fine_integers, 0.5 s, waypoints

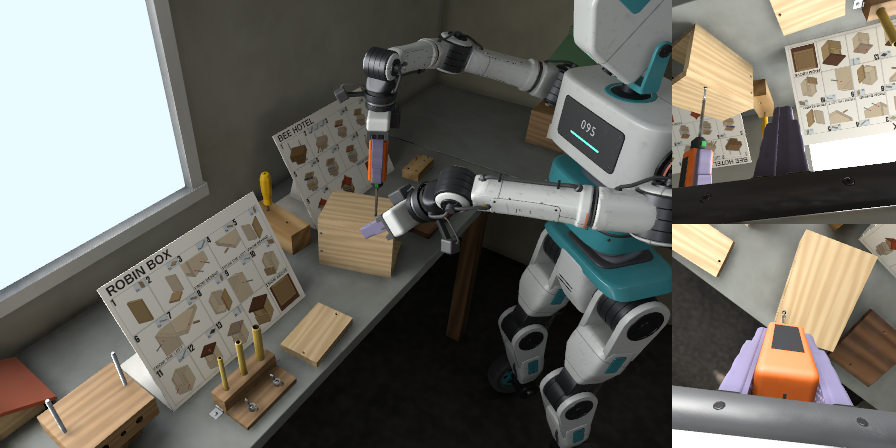R 575 -136 315, 0 0 -100, -37 -93 0, 42. L 658 68 313, 37 -60 -71, 85 52 0, 0. Base. Camera 923 884 985, -19 -77 -61, -97 24 -1
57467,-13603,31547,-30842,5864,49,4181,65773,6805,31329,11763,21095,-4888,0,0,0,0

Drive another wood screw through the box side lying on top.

57400,-13590,30332,-30837,5872,56,3195,65759,6798,31344,11763,21094,-4889,0,-1,-5,-1
